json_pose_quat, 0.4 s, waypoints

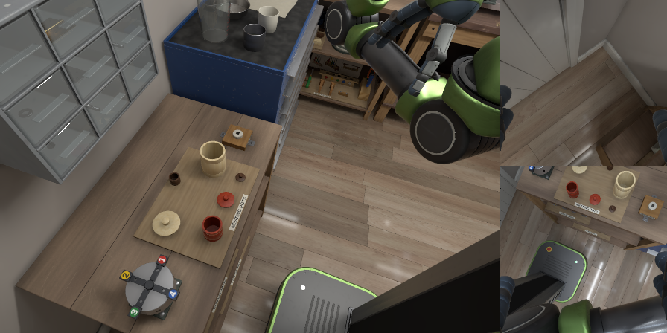R 232 -247 1285, 29 21 -93, 49 -87 -4, 126, tips 0 -75 146, 12 74 147, -12 74 147. L 492 645 826, 28 28 -92, 78 -63 4, 126, tips 0 75 145, 12 -74 147, -12 -74 147. Camera 323 274 1572, 17 -57 -81, -93 -37 6
{"right": {"position": [0.232, -0.247, 1.285], "rotation": [0.064, -0.951, -0.248, -0.171], "gripper": 0.126, "thumb": [0.000, -0.075, 0.146], "index": [0.012, 0.074, 0.147], "middle": [-0.012, 0.074, 0.147]}, "left": {"position": [0.492, 0.645, 0.826], "rotation": [0.069, -0.882, -0.425, -0.192], "gripper": 0.126, "thumb": [0.000, 0.075, 0.145], "index": [0.012, -0.074, 0.147], "middle": [-0.012, -0.074, 0.147]}}

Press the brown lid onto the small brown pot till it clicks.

{"right": {"position": [0.232, -0.246, 1.315], "rotation": [0.064, -0.951, -0.248, -0.172]}, "left": {"position": [0.492, 0.645, 0.856]}}
